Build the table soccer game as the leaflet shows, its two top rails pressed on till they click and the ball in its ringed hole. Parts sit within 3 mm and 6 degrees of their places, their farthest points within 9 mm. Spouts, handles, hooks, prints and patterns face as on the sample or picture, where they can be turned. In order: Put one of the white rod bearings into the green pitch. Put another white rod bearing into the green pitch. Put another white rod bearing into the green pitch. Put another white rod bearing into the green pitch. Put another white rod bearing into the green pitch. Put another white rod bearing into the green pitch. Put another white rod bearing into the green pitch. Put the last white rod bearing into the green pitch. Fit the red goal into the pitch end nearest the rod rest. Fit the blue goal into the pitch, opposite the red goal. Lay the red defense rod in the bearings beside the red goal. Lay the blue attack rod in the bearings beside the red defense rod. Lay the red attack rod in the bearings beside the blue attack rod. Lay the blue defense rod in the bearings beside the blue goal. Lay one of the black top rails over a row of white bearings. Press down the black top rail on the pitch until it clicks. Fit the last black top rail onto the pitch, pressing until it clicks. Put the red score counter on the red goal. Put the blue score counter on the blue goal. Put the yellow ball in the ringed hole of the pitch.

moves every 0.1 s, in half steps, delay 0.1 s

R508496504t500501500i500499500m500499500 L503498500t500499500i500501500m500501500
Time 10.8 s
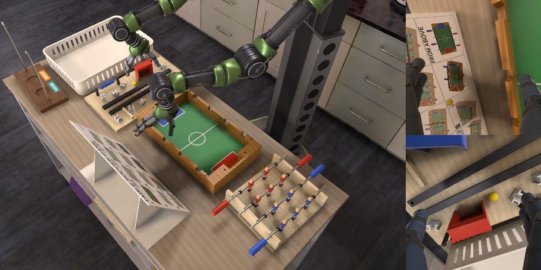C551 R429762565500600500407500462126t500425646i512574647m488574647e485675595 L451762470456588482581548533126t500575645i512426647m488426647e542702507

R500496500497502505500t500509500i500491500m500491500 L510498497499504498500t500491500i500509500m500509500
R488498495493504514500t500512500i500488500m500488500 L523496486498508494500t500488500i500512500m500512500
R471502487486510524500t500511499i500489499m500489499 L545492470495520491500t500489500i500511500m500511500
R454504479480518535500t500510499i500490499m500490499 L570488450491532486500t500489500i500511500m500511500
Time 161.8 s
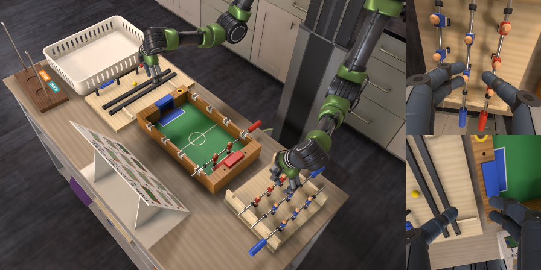C551 R445745531502600498559497419043t500470645i512530646m488529647e527705563 L574759403505599490434511575023t500521646i512480647m488480647e621708474

L571538426503502497500
L555536450505502496500
L534524474
hold
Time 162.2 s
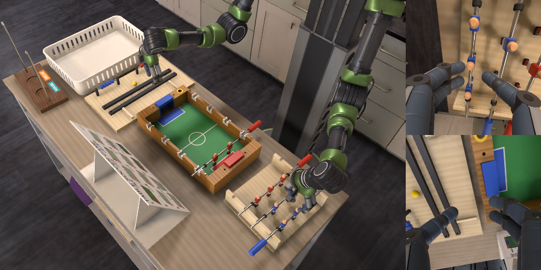C551 R445745531502600498559497419043t500470645i512530646m488529647e527705563 L582764395506600493435510576023t500521646i512480647m488480647e622705466

hold
hold
hold
L501504502
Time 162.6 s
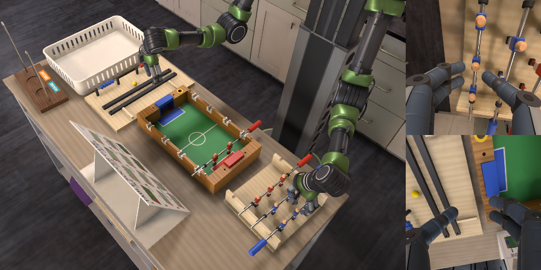C551 R445745531502600498559497419043t500470645i512530646m488529647e527705563 L582765395507600493435510576023t500521646i512480647m488480647e622704466

L500512500
L500524500
L500534500
L501542502498500501500
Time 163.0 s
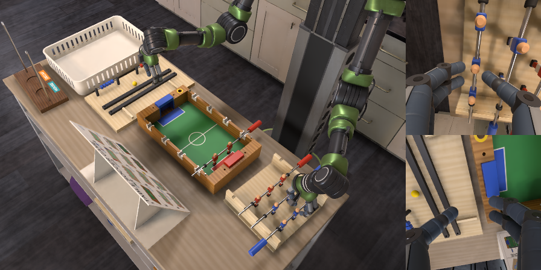C551 R445745531502600498559497419043t500470645i512530646m488529647e527705563 L582768395507600493435510576023t500521646i512480647m488480647e622704466

L501544502
L501538502
L501526502
L501516504
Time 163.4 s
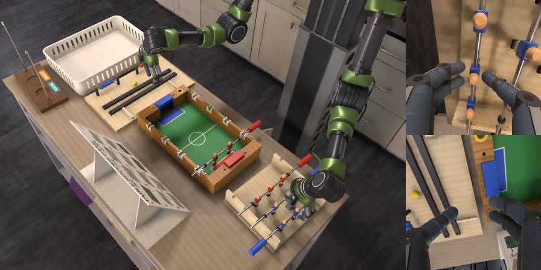C551 R445745531502600498559497419043t500470645i512530646m488529647e527705563 L582775395507599492435510576023t500521646i512480647m488480647e622704465

hold
hold
hold
hold
Lt500494500i500505500m500505500
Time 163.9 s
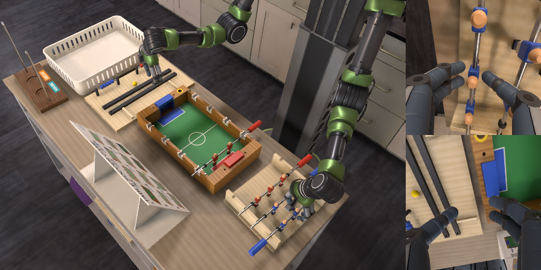C551 R445745531502600498559497419043t500470645i512530646m488529647e527705563 L582776395507599492435510576023t500521646i512480647m488480647e622704465

hold
Lt500494500i500505500m500505500
Lt500494500i500505500m500505500
Lt500499500i500505500m500505500
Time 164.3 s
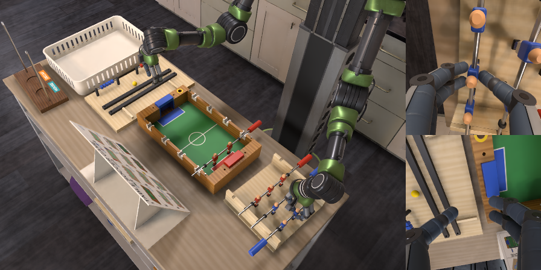C551 R445745531502600498559497419043t500470645i512530646m488529647e527705563 L582776395507599492435510576012t500515646i512485647m488485647e622704465

Lt500495498i500503499m500504499
Lt500485493i500511495m500511495
Lt500476487i500517492m500517492
L502492499t500474485i500519491m500519491
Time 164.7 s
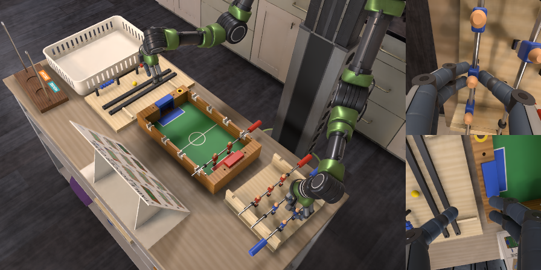C551 R445745531502600498559497419043t500470645i512530646m488529647e527705563 L582776395507599492435510576009t500513645i512487646m488487647e622704465

L500482500i500519491m500519491
L500464500498500501500t500475487i500520491m500520491
L500444500496500501500t500476487
L500426500494500502500
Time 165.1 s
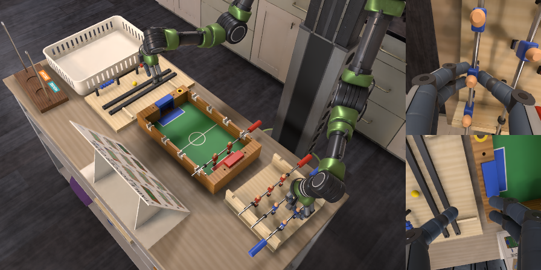C551 R445745531502600498559497419043t500470645i512530646m488529647e527705563 L582770394506599491435511575008t500512644i512487647m488487646e622704466

L500412500495500504500
L494406506495500504500
L484406516493500504500
L463412535491500505500
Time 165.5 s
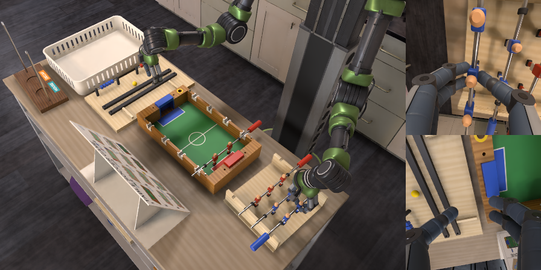C551 R445745531502600498559497419043t500470645i512530646m488529647e527705563 L580756395504599488435512575008t500512644i512487647m488487646e623705468

L441422557492500507500
L422436578
L411452594501500502500
L404468605506500498500
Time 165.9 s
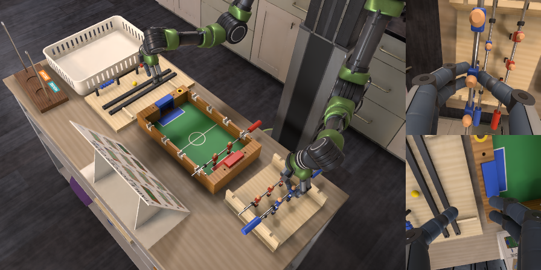C551 R445745531502600498559497419043t500470645i512530646m488529647e527705563 L570747405502599485435513575008t500512644i512487647m488487646e621708475

L401482610509500495500
L400492613511500494500
L398496613511500494500
L398498613
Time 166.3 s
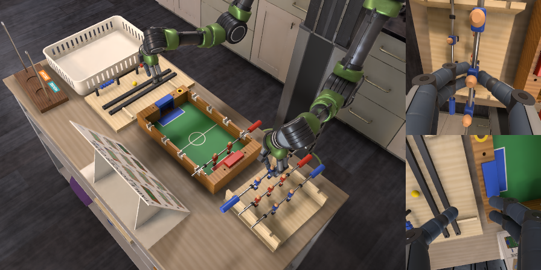C551 R445745531502600498559497419043t500470645i512530646m488529647e527705563 L553745423506599490435511575008t500512644i512487647m488487646e616708479

L398496611
L398498611502500499500
L396496612
R503498501 L395498610
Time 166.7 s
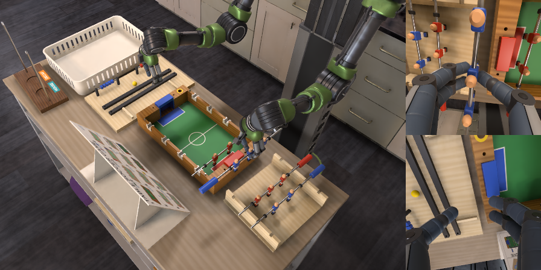C551 R445745531502600498559497419043t500470645i512530646m488529647e527705563 L536745441508599492435511575008t500512644i512487647m488487646e610708484

L395498610501498502500
L398504607
L401514604501496504500
L408536598501496502500t500477488i500521490m500520490
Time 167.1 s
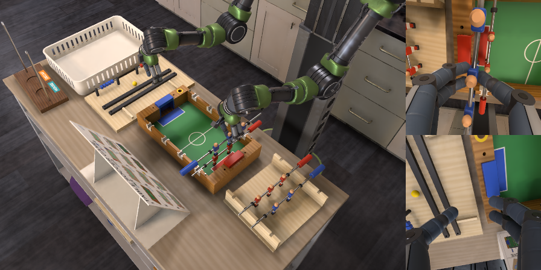C551 R445745531502600498559497419043t500470645i512530646m488529647e527705563 L517747460508599493434511574008t500512644i512487647m488487646e602706487

L416562591499496503500
L429584578499496503500
L440600566499496503500
L455594550499496504500
